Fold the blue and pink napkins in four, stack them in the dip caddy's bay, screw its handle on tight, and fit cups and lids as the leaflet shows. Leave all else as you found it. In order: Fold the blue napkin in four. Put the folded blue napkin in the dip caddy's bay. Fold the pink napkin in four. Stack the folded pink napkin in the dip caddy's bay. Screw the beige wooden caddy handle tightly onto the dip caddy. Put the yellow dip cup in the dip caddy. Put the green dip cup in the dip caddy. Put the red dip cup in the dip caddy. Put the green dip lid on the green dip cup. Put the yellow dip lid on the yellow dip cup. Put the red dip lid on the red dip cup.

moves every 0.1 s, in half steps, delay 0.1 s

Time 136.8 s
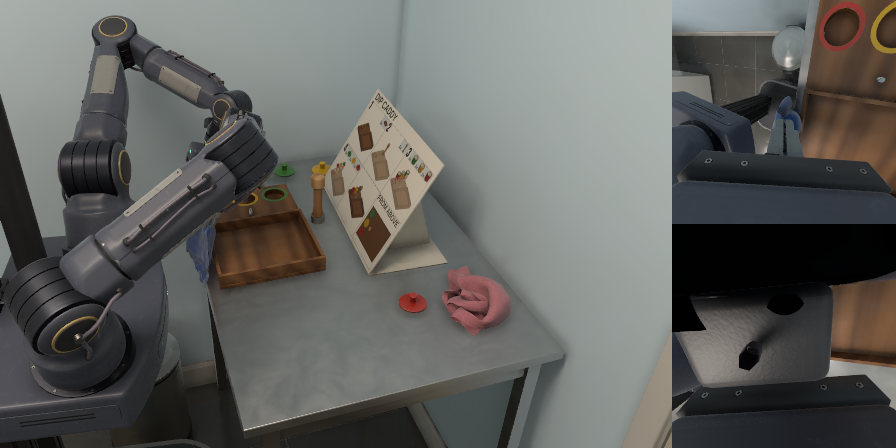C534 R437693533467594489589535529003e463615464 L429693557466594490589535529002e380617599

R599512529515500484500 L599510529515500484500e566516503
R593524526518500491500 L593524528520500489500e577522501
R582540522520500501500 L581540526520500499500e591532499
R572554520521500508500 L571554524521500510500e602544495
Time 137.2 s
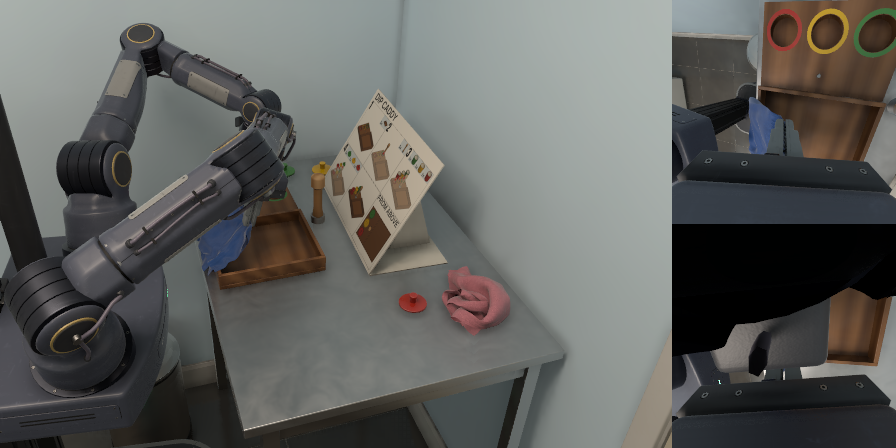C534 R457697540474597499592524531003e465619464 L449697564475597500592524532002e395621600

R564568517522498514500 L563566521520498514500e603552489
R560574514520498515500 L559572520520498514500e600558482
R555568511518500511500 L552568519518500511500e582554481
R547560510515500507517 L544562517515500507518e566548481
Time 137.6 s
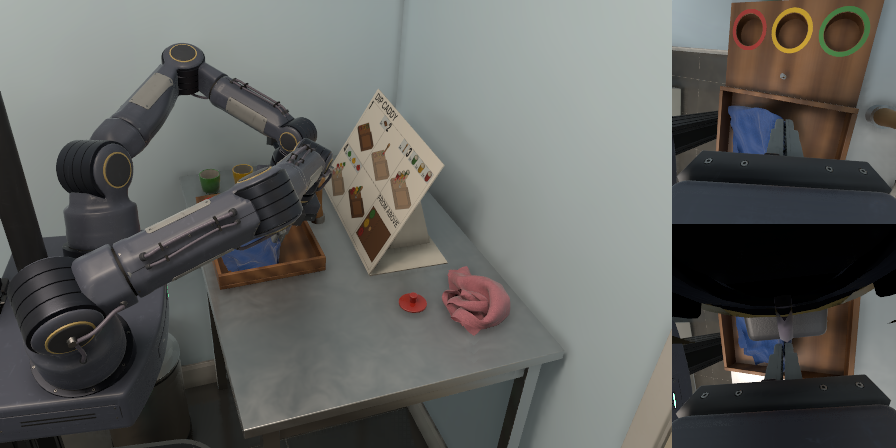C534 R470711543465593512589529536003e472633463 L462711569465593512589529536002e415631598

R535546508510500502500 L534546514510500502500e545538485
R524530504 L525530510
R514512500 L512512504
R506502499 L504504499502500500500
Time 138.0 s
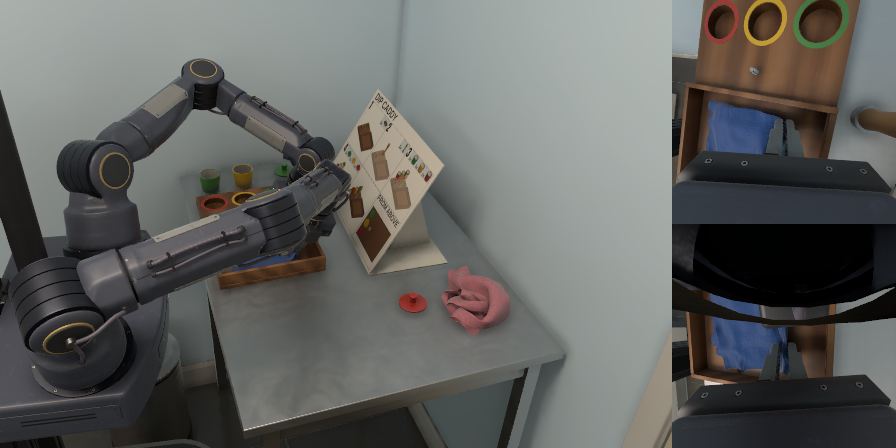C534 R477720545463591517588528537018e474644463 L469720572463591517588529538010e425639595

R504496501 L504496499
R506494501 L508494501
R514486502 L516486503500502498500
R520476501503502496500 L522476502501502496500
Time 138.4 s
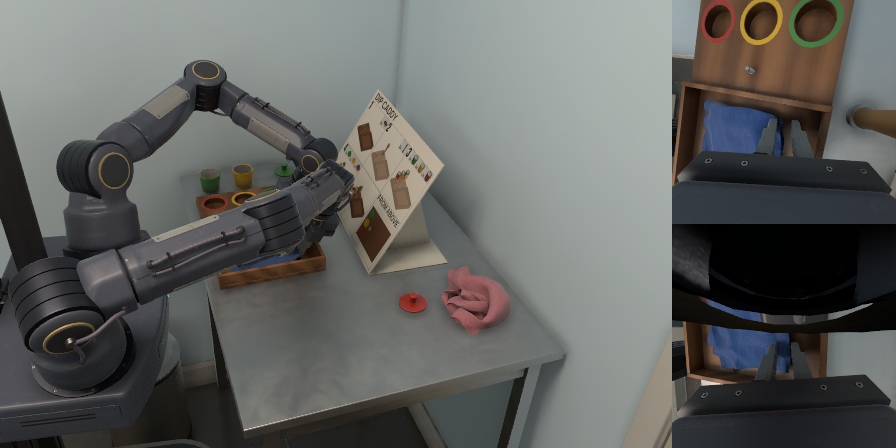C534 R479719546463591517588528537020e474644464 L471719572463591518588529538020e426639594

R523460496503502492500 L523458496501502492500
R520444487500504488500 L517442493500502486500e488470500
R512432480495504483500 L505432495497504481500e466460508
R498428475491504480500 L492430501491504480500e446460517
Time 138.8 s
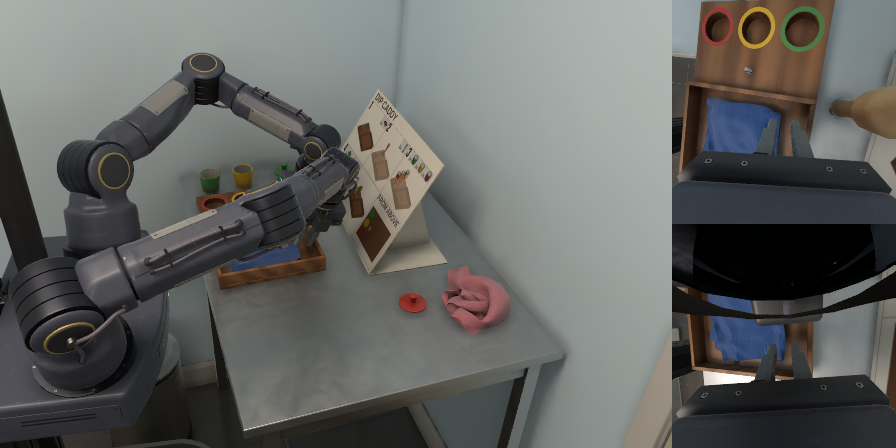C534 R484711545469593519591523535020e474640463 L475710572470593519590522537020e426635593

R492442476491502482500 L484442501489504484500
R491460480490502488500 L484460501490502488500
R494482489 L490480500
R497492495
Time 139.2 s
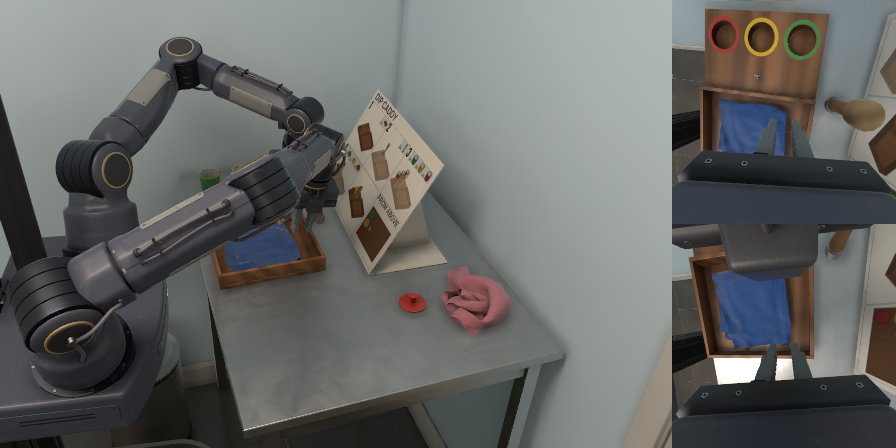C534 R483700541480597513593515533020e472627460 L472700572480597513593515533020e415627597

hold
R498498498500500498500
hold
hold
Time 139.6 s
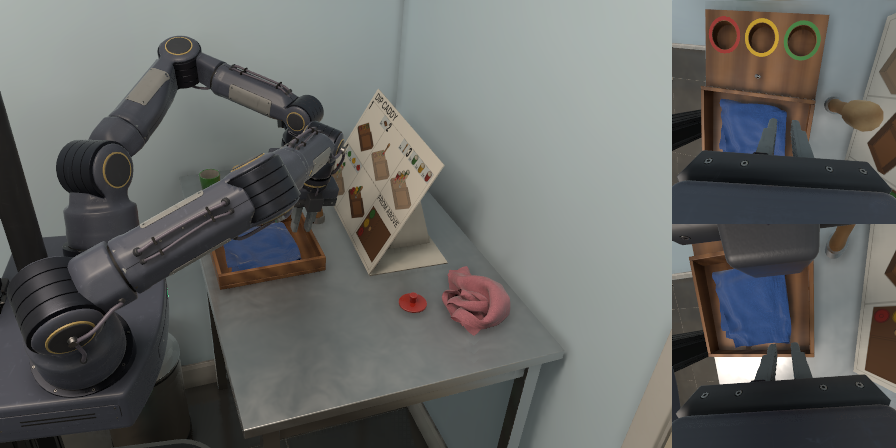C534 R483700541481597512593515533020e471626460 L472700573480597513593515533020e414627597

R512496490500498498500 L497490491493500495500
R530492481501496494510 L497478481484500489500
R557488465502494486500 L495460469471498481500
R581486453504490478500 L495444455460496473540e427500522
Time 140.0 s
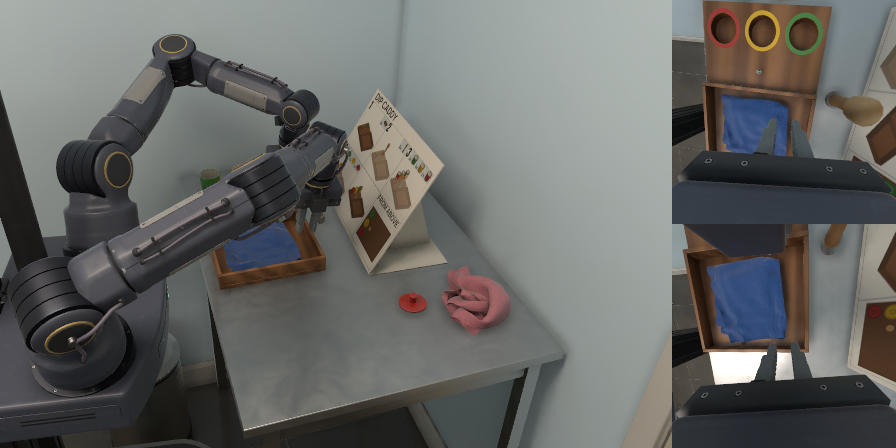C534 R487699539483598512593512534020e472625459 L472697570485599506594513532020e411626598

R603490440502488474500 L498434441449494467540e416514527
R612496436503488470500 L502432429445494464540e423532526
R621504431503488468500 L510436418441494466540e439548524
R623510429502486466500 L517444410438494469540e461570524
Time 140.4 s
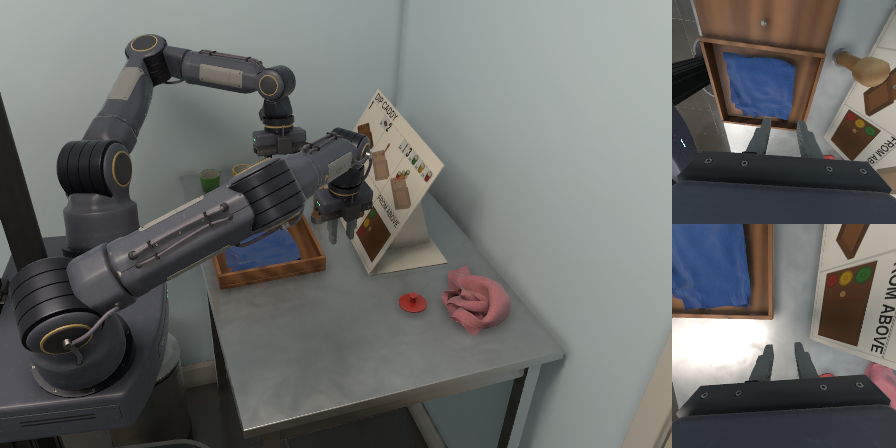C534 R508698527501599514591493542030e474623451 L472684558508595471594502533044e396628602

R621514431502486466500e517512456 L526454403438496473534e486586520
R619514433502486466500e517518458 L531462400437496475500e505596517
R619512433501488468500 L532464396439496478500e512606510
R621512431501488468500 L532462396439496478500e520612503
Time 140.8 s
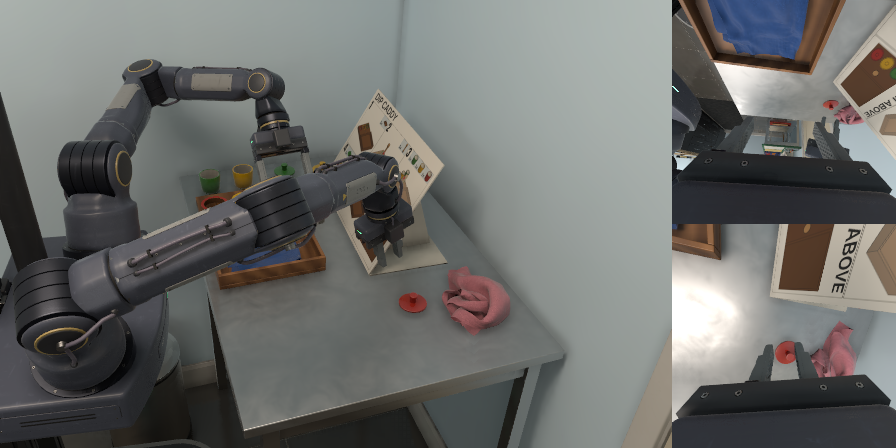C534 R534701513523596516582472551030e478625441 L478675539526570434593499536085e391643606

R617514432499488471500 L529464410445498479500
R617516430498488475500 L525470423453498480500
R606514439497490481500 L518478444466498486500
R588514446494492487500 L508486465479498492500
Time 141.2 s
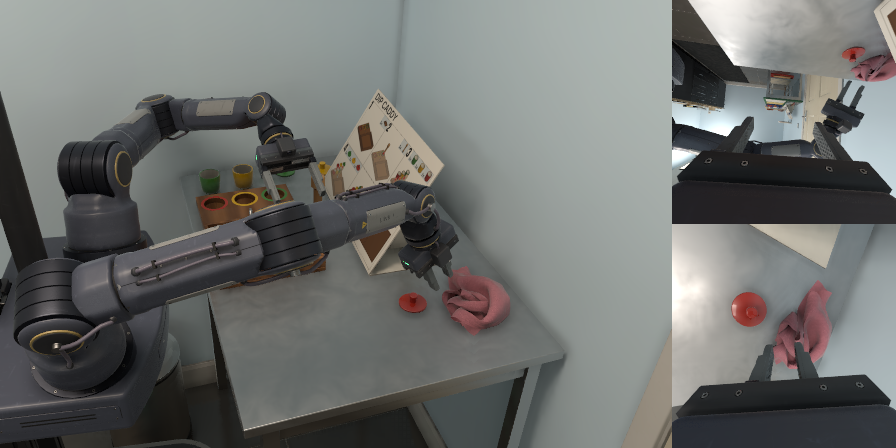C534 R558704500538591518571459557030e481631436 L484669522535538415592500538085e395664606

R564512460495494493500 L501492482488500496500
R541508474496496497500
R518502487 L498498498
hold
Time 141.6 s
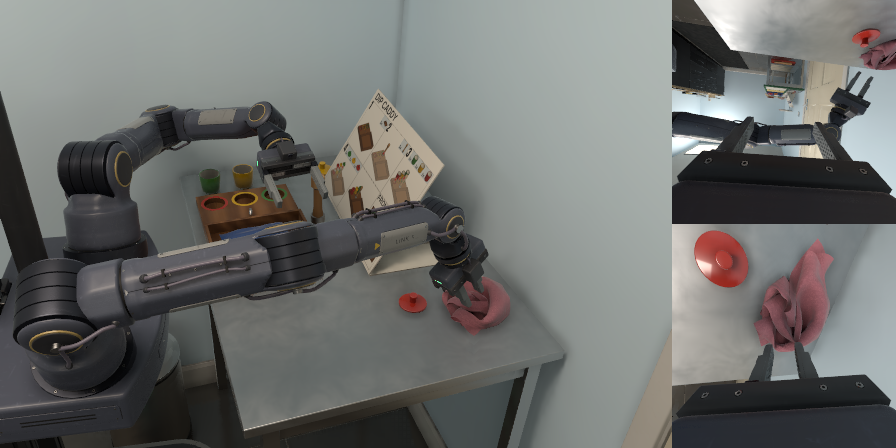C534 R571707493541589517567458561030e483641438 L485668518537531412592500538085e397670605

R496498497500500498500
hold
R498498498
hold
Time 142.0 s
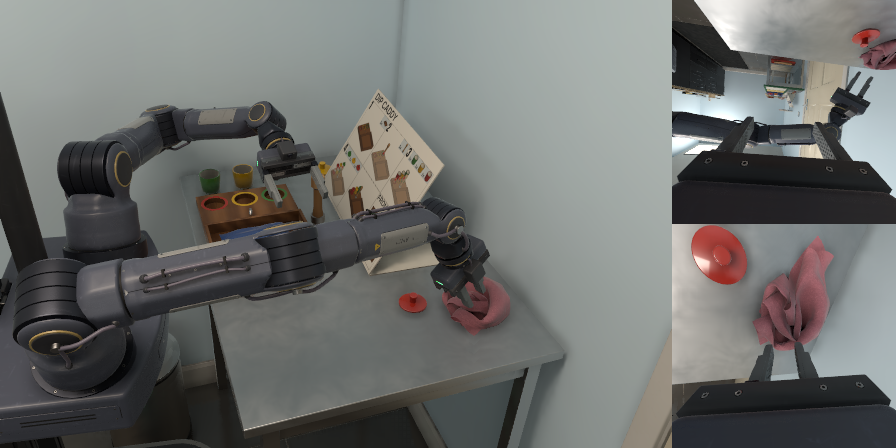C534 R571707492542589517566457562030e483641438 L485667518536531412592500538085e397670605

hold
hold
R494510497
R491524494
R491540494
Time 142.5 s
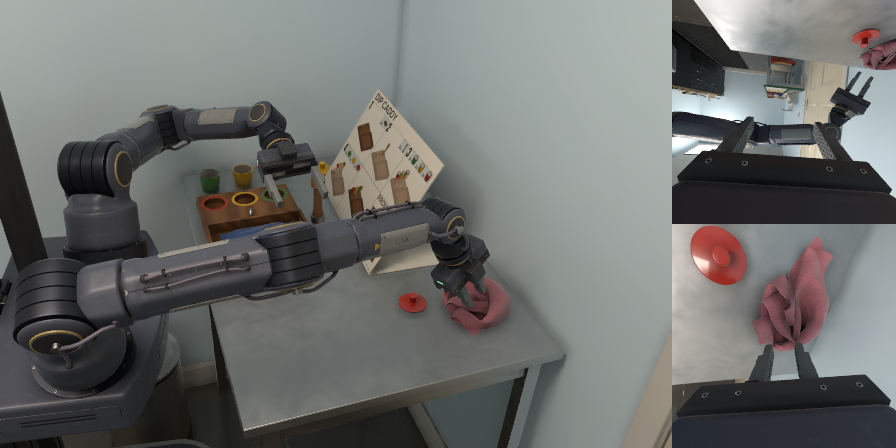C534 R571707493542589517566457562030e483642438 L485667518536531412592500538085e397670605

R493548495
R500550498
R508542501
R510532504
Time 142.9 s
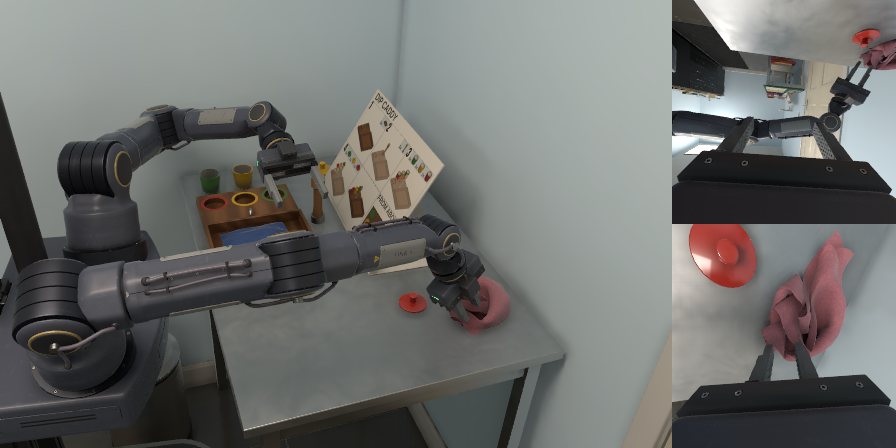C534 R570717492542589517566457562030e483646438 L485667518536531412592500538085e397670605

R508520503500500500490
R504508501500500500490
R500502498500500500490
hold
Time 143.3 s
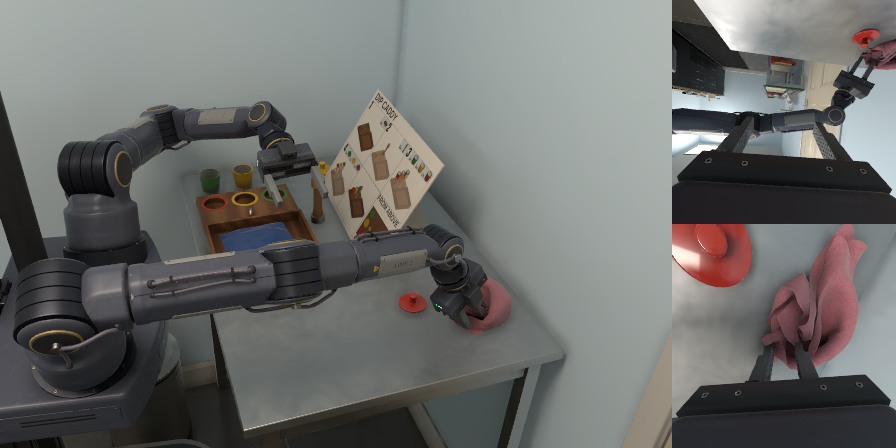C534 R573721493542589517566457562030e483652442 L485667518536531412592500538085e397670605

R496500497500500500490
R496496497500500500490
R498496498500500500490
R498498498500500498490
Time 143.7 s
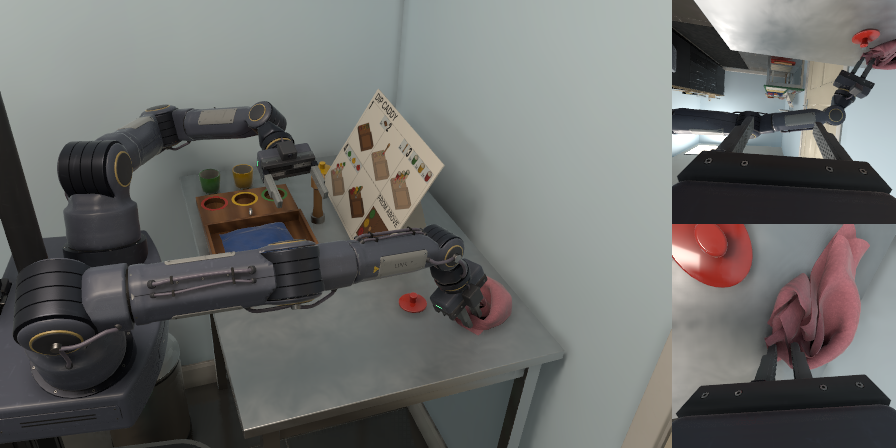C534 R572722493542589517566458562020e483652442 L485668518536531412592500538085e397670605

hold
R497498495500500500495
R498496498500500500495
R498498498500500500495
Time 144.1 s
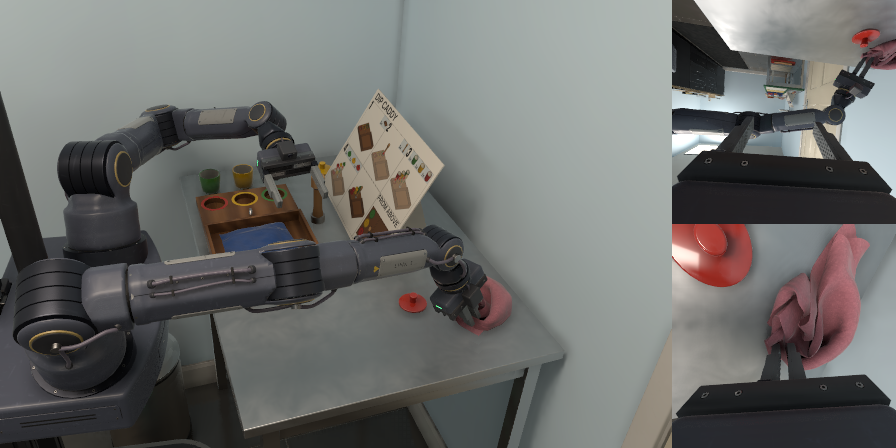C534 R573722493542589517566457562009e483652442 L485667518536531412592500538085e397670605

hold
R496498497
hold
hold
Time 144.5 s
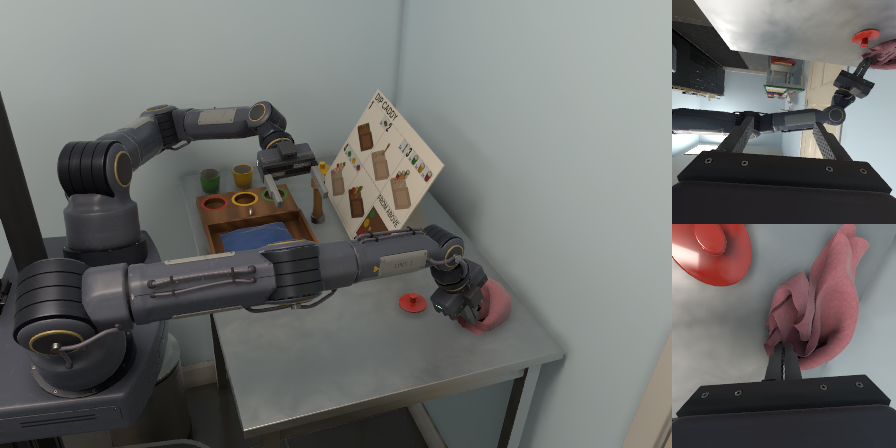C534 R573722493542589516566458562002e483652443 L485668518536531412592500538085e397670605

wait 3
R496492497
R496484497
R497472495
R496462497502500500500
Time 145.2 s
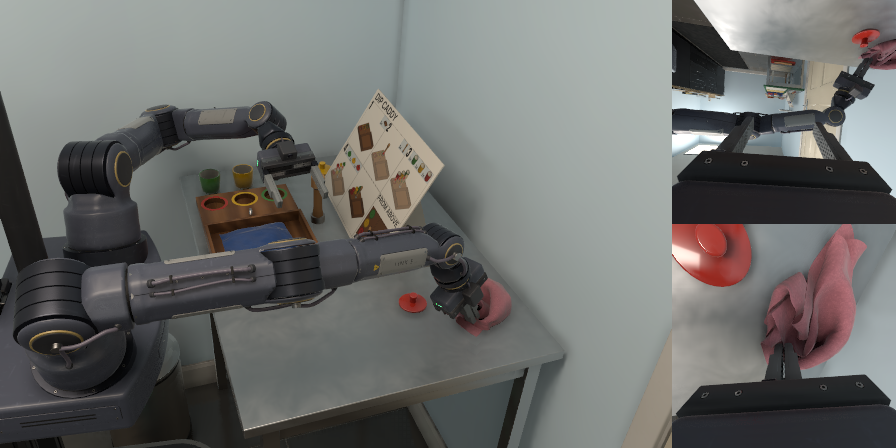C534 R573720493542589516566458562002e483651442 L485668518536531412592500538085e397670605

R494442497502502498500
R491422494505504497500
R487404492505504497500e498438465 L498498498
R485392491507504497500
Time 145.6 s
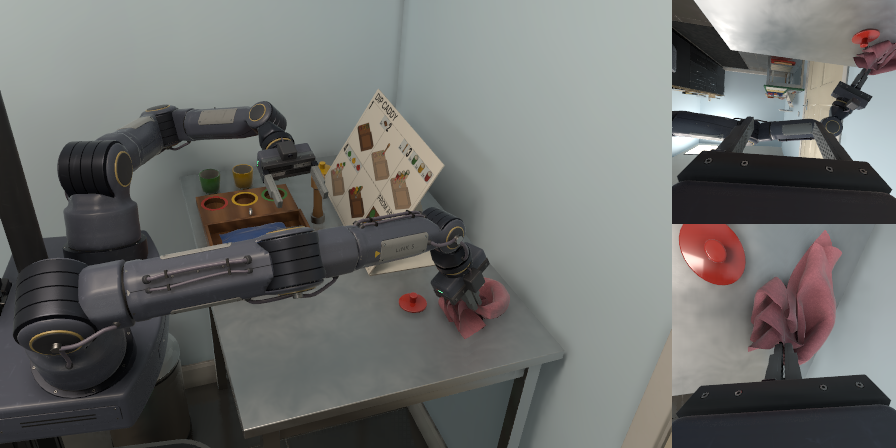C534 R572710493543589517566456560002e483643438 L485668519536531412592500538085e397670605

R485378493507506495500
R481372491507508495500
R479366490507508493500
R479364490509508493500
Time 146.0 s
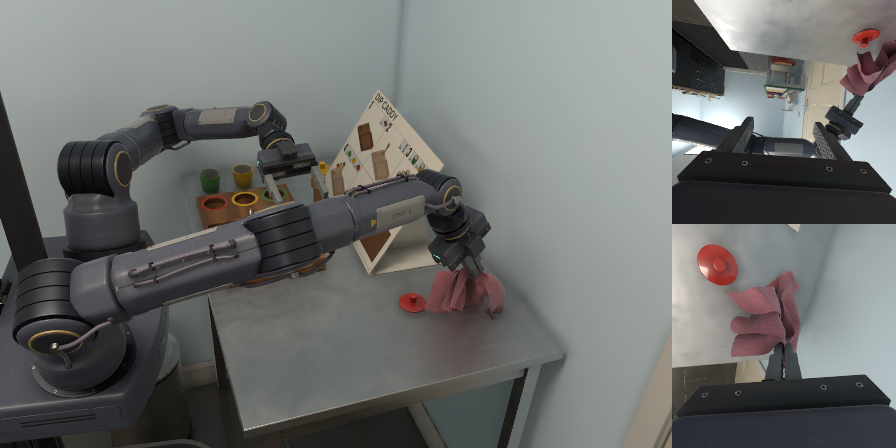C534 R569686491547586519567451555002e480627431 L485668518536531412592500538085e397670605

R479364490509508493500
R477366492509506495500e474446485
R472374487507506497500e474452487
R466382484506508501500e473456489
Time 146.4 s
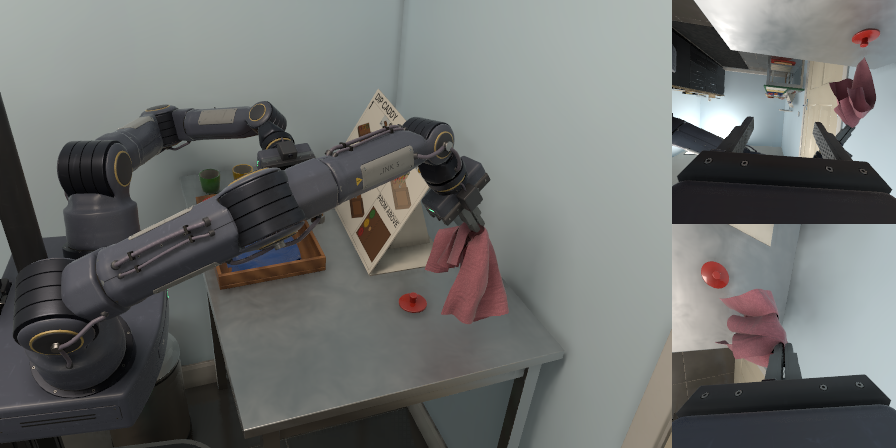C534 R565659490551583522568445549002e474613427 L485667518536531412592500538085e397670605

R454396482505508507500
R444410481504508511500
R431426474503508517500
R420436470502508523500
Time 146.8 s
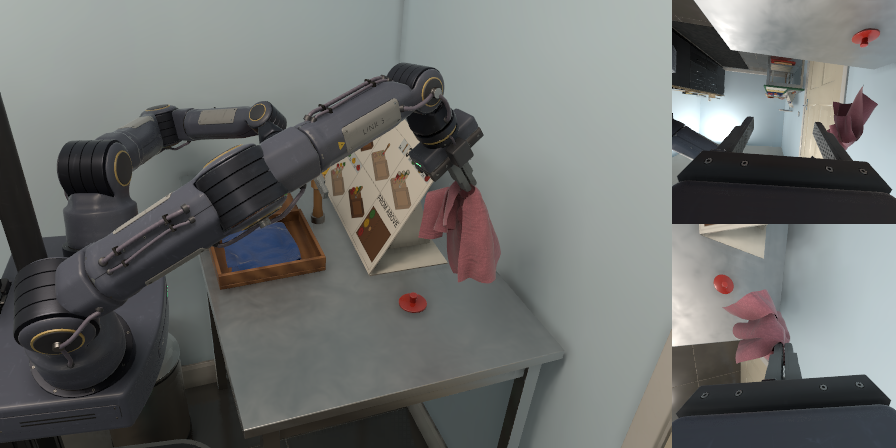C534 R557637487550584522572446543002e468603424 L485667518536531412592500538085e397670605

R410448467501506529500
R402454465501506533500
R401460463500506535500
R398460465500506535500
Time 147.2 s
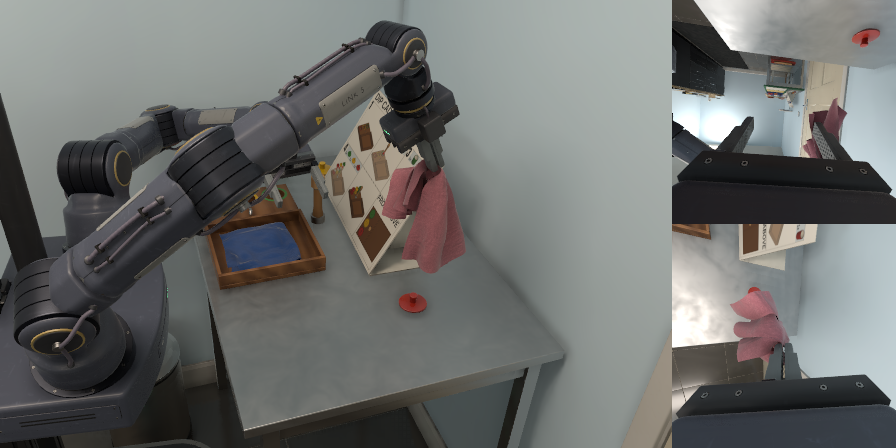C534 R539626480535591521583460539002e462596420 L485667518536531412592500538085e397670605

R398460465500508535500
R400460465500508535500e481486479
R408462466501506531500e485490479
R420468470499504528500
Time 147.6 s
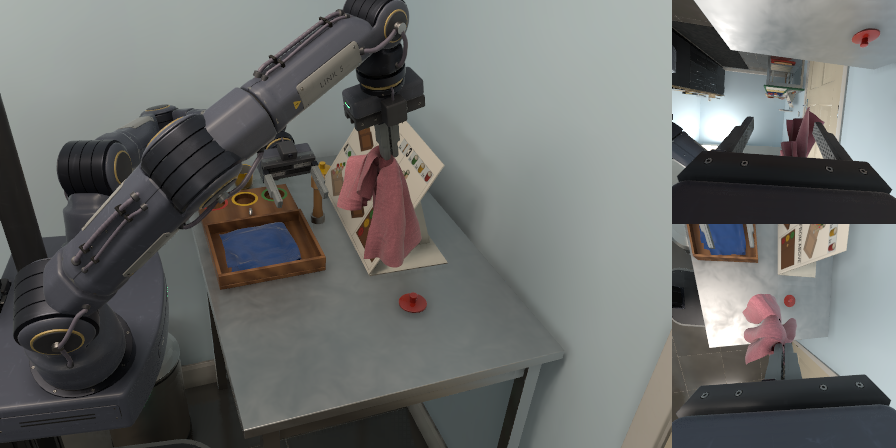C534 R519617474513597520592480534002e456591415 L485667518536531412592500538085e397670605

R431474474500504524500
R446478481501504518500
R460484485500502514500
R473488489498502510500
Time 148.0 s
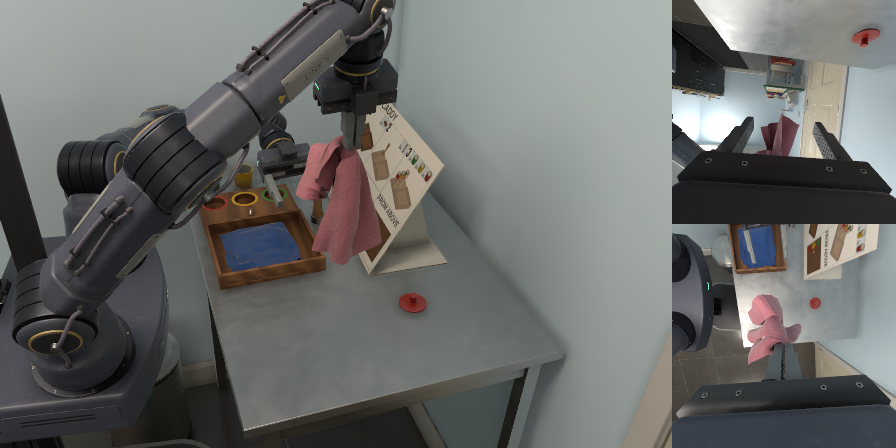C534 R505612469498598520595496531002e452588411 L485667518536531412592500538085e397670605

R485494493
R492498497500500502500
hold
hold
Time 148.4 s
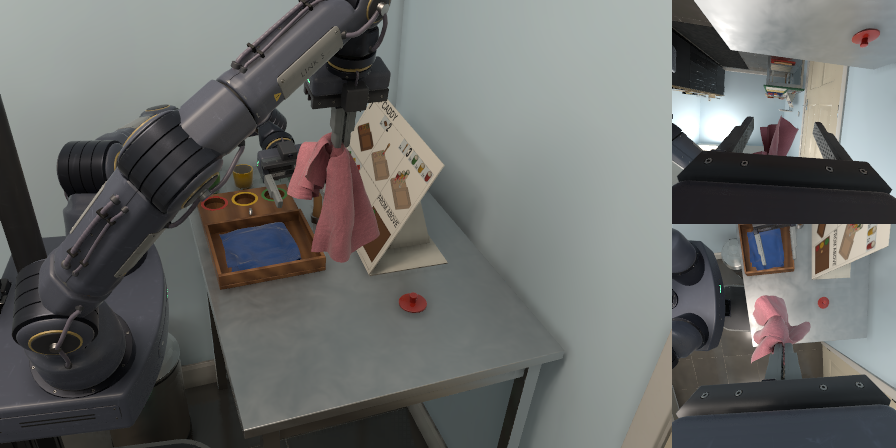C534 R501610467494598519595500530002e452588411 L485667518536531412592500538085e397670605

hold
hold
hold
hold
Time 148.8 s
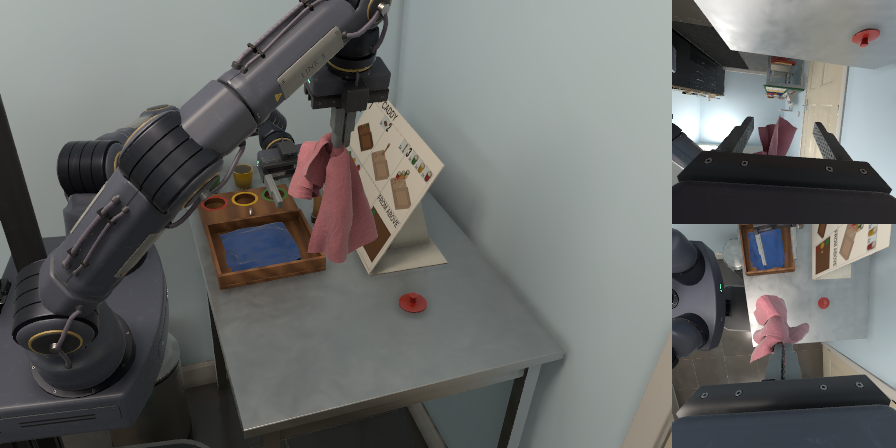C534 R501610468494598519595500531002e452588411 L485667518536531412592500538085e397670605

hold
hold
hold
hold
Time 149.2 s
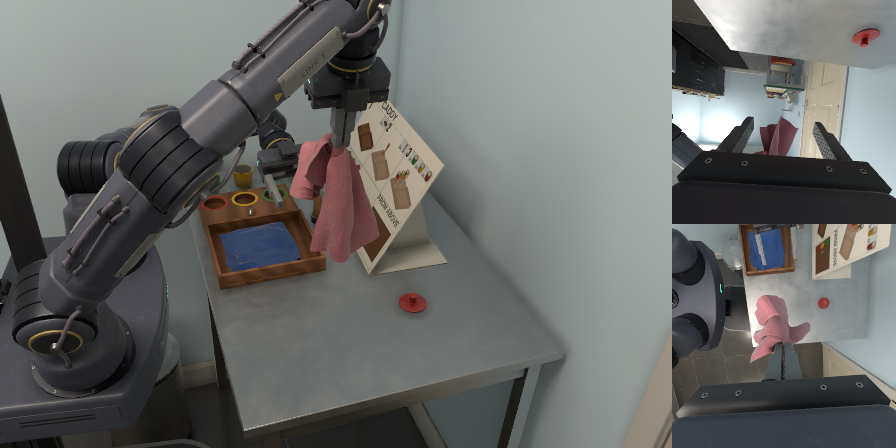C534 R501610468494598519595500531002e452588411 L485667518536531412592500538085e397670605

hold
hold
hold
hold
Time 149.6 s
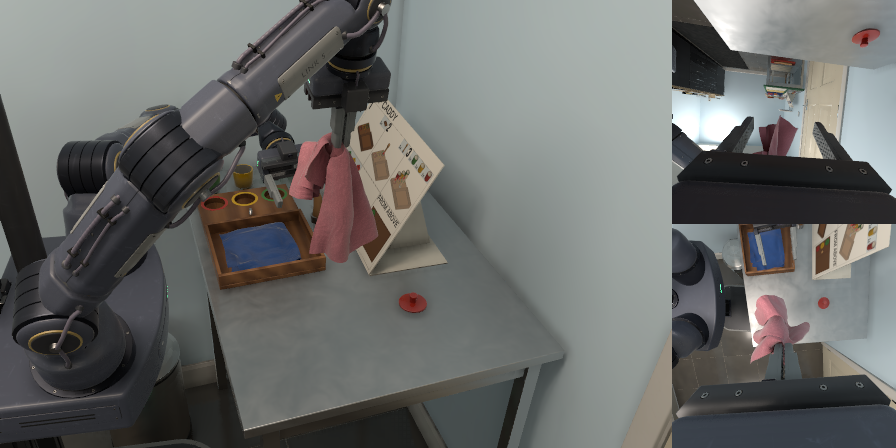C534 R501610468494598519595500531002e452588411 L485667518536531412592500538085e397670605

hold
hold
hold
hold
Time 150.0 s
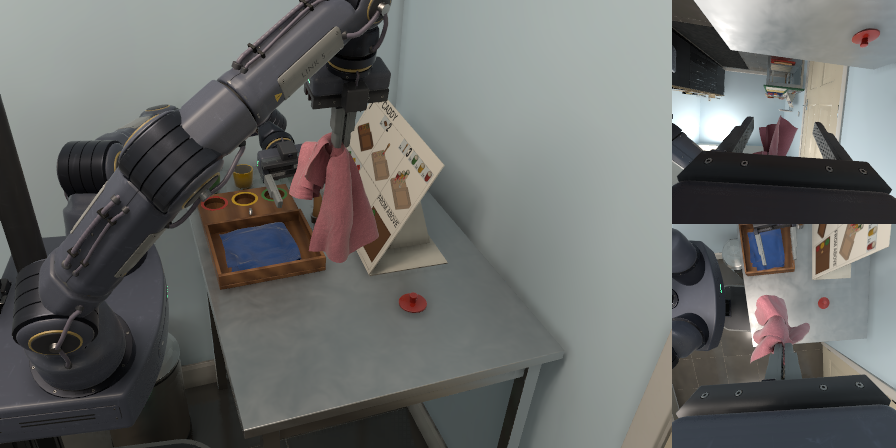C534 R501610468494598519595500531002e452588411 L485667518536531412592500538085e397670605

L497496495500500500460
L494488487494498501460
L491474472483498503460
L486454451469498505460
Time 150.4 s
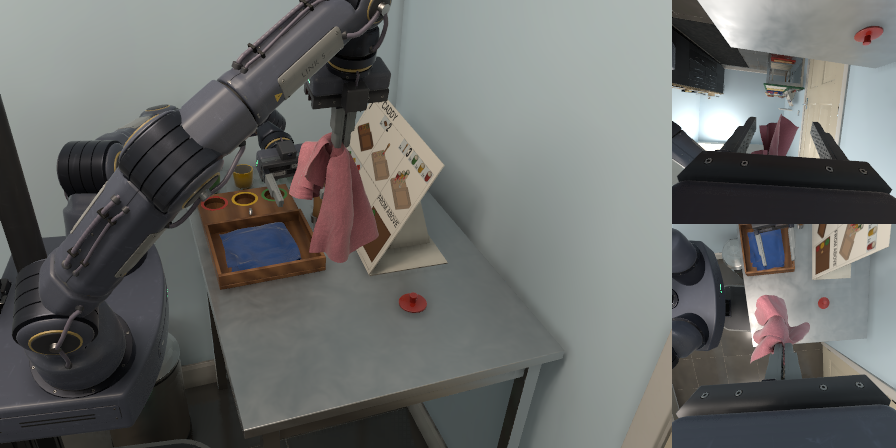C534 R501610468494598519595500531002e452588411 L485666517537528412592502539071e397670605

L481438432458498507500
L477426421452496510500
L475420417447496511500
L477420419448496509500
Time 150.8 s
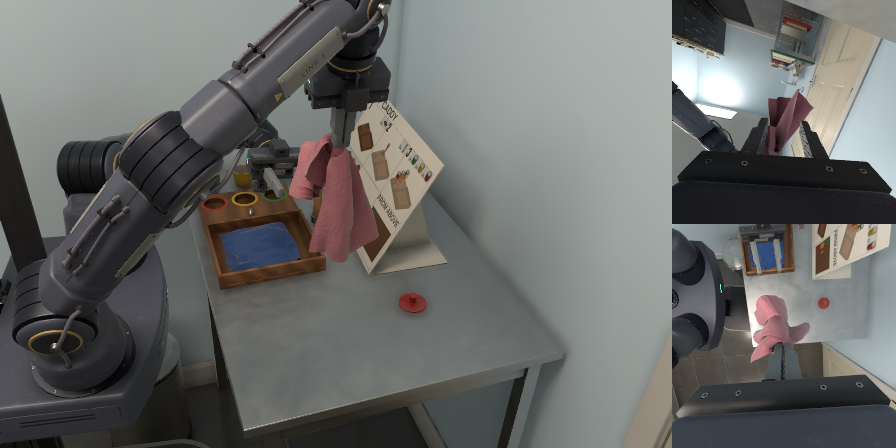C534 R501610468494598519595500531002e452588411 L481653503538503408591519538041e400676603

L480426424450498508500
L488438427461498506500
L499452433473498504500
L511466437486498502500
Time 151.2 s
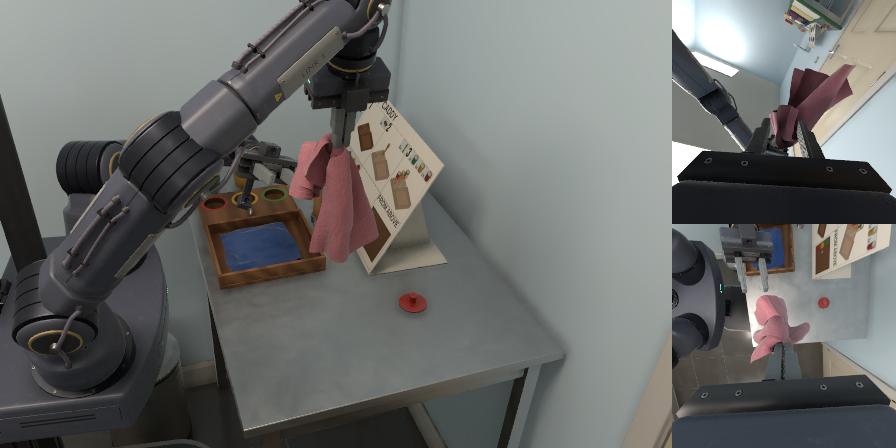C534 R501610468494598519595500531002e452588411 L479639488540477411588535531038e409681599

L520476442
L523482449
L518484452
L512488464
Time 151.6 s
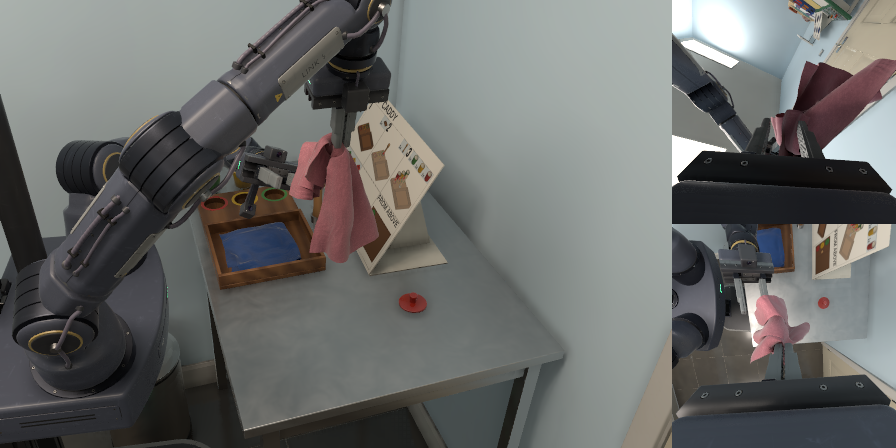C534 R502610467494598519595500531002e452588411 L483635476541473413588537530038e424673595

L508492475
L504496488
hold
hold
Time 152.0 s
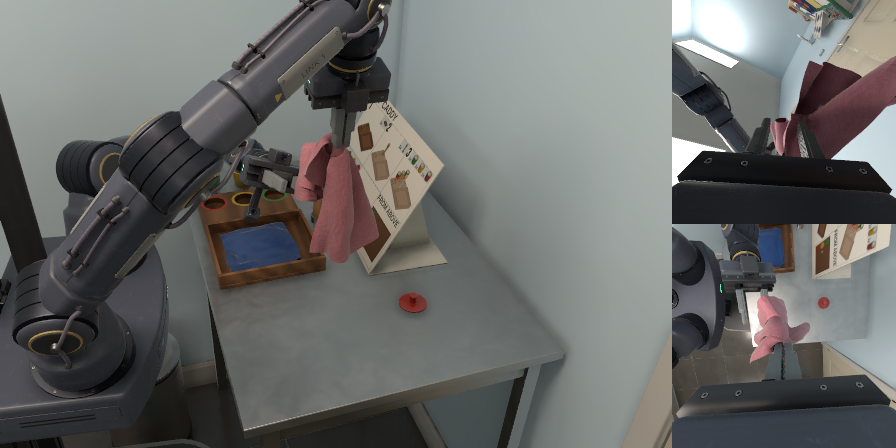C534 R501610467494598519595500531002e452588411 L485633472541473413588537530038e430669592

hold
hold
hold
hold
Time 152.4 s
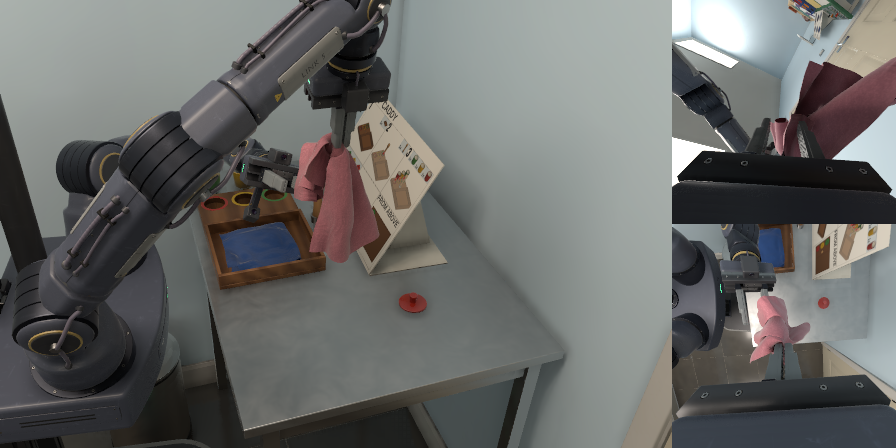C534 R501610467494598519595500531002e452588411 L485633472541473413588537530038e430669592

L496500501
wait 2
L498498498
L498498498500500500462
hold
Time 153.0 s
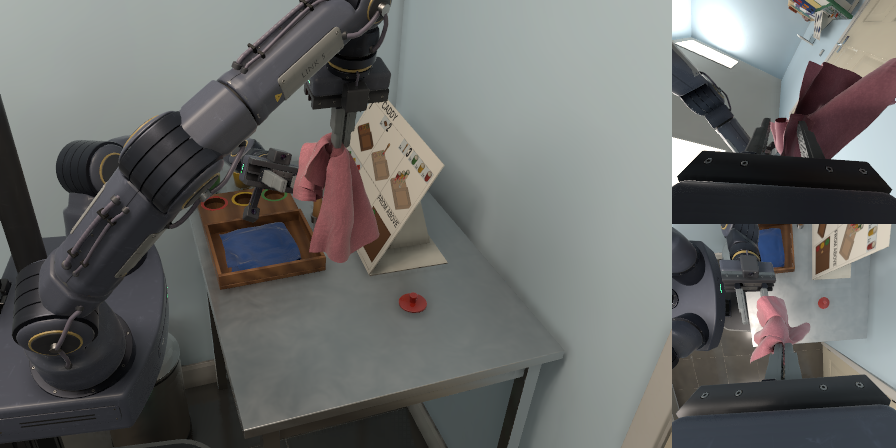C534 R501610467494598519595500531002e452588411 L485633472541473413588537530038e429669592

L498500500
hold
hold
hold
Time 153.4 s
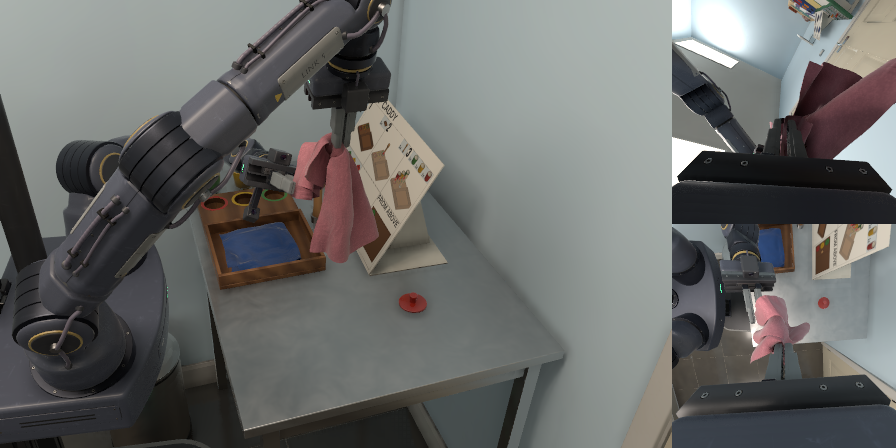C534 R501610467494598519595500531002e452588411 L485633472541473413588537530002e430669592

hold
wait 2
R496500497 L494496501499502506500
R494502497 L491494505496502513500
R493504495 L486490510494504525500
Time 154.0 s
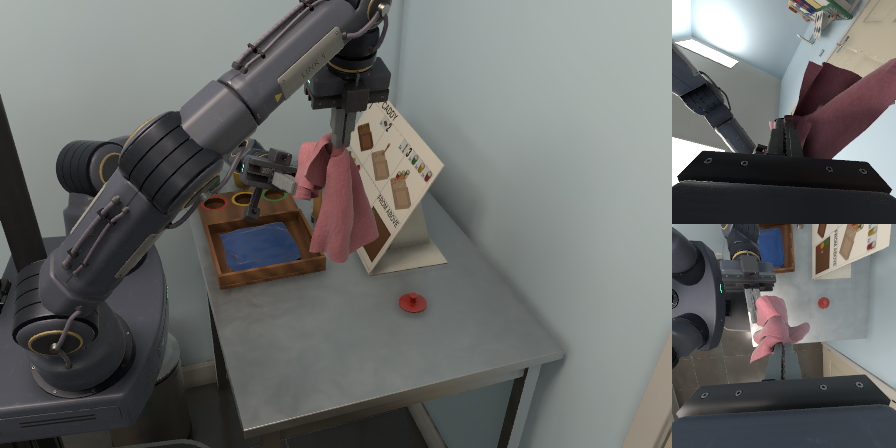C534 R501610467494598519595500531002e452588411 L485633472541474413588538529002e429668593

R491506492 L482486513490506537500
R490508488 L477482518485510550500
R488510488498500500500 L472480522482512558500
R486514487 L470478523481512564500
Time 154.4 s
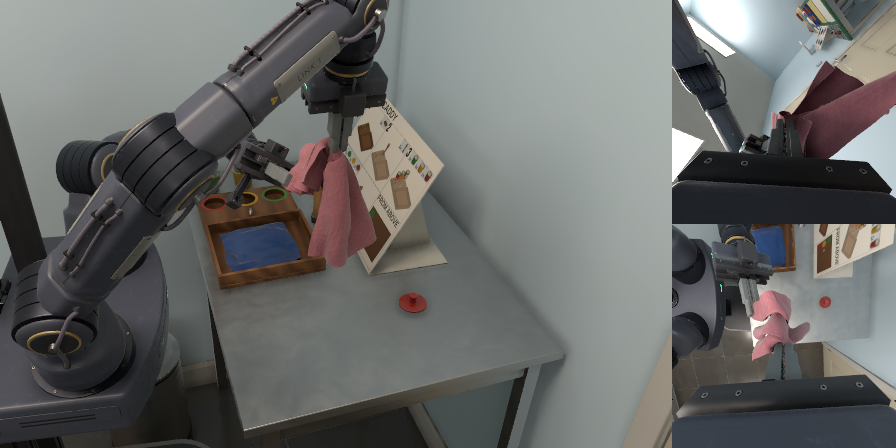C534 R500612466494598519595500531002e450587408 L481631475543478413576561522002e425659597

R482520485498500500500 L469480527480510570500
R481524483498500498500 L469484529482508572500
R477532480 L466486531482508572500
R475540480498500500500 L468490533482504572500
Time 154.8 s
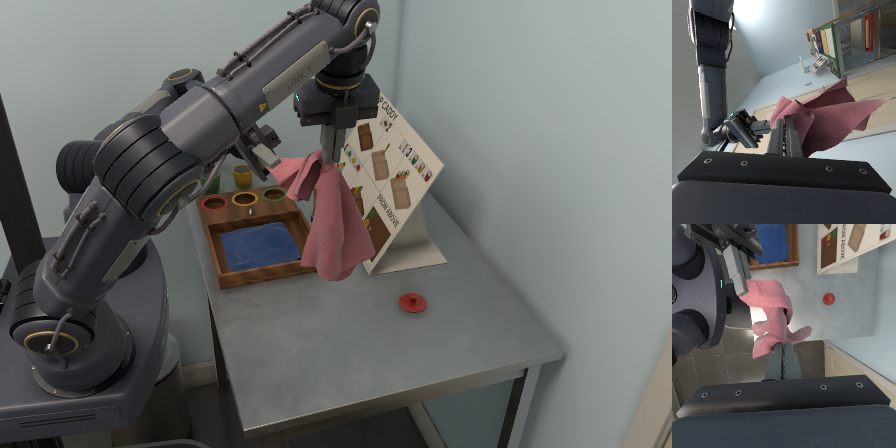C534 R497616463494598518595500531002e446586403 L476627481546488412539592507002e413644602

R473548477496500499500 L470496535484502572500
R469554477 L469500537486500573500
R467556476498500500500 L467504537486500573500
R468558474496500499500 L469508537485498575500e405420474
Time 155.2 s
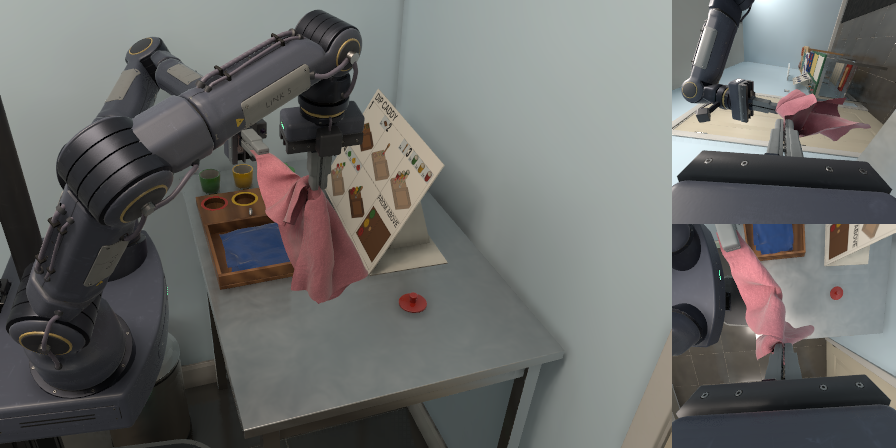C534 R492626459495599516595500531002e439584397 L469626489547501412489599496002e394627602

R467558476 L471510538485498575500
R467558480 L474514536486496573500
R466558482498500498500 L474520534488494573500
R465556482496500497500 L475526530488494571500
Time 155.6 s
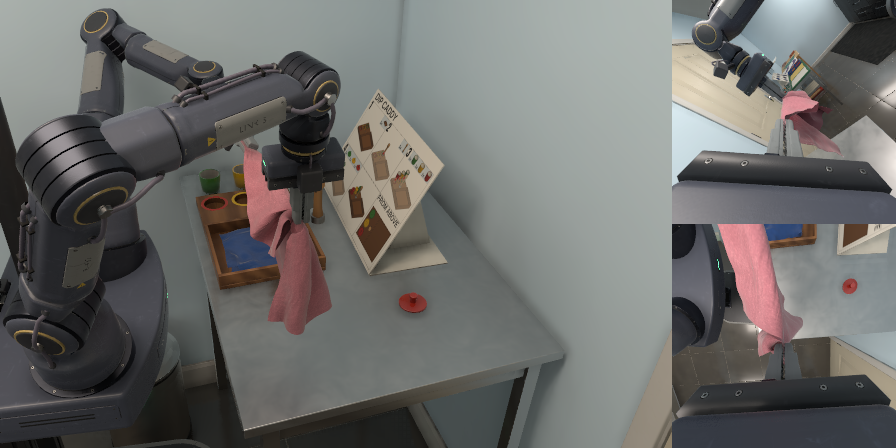C534 R486638455495599514595500531002e432581393 L464629497544517412440579485002e375611595

R464556484 L475528530488492573500
R466556484496500499500 L477528531488492571500
R468552483 L477526529489492567500
R472542487 L480522525490492557500
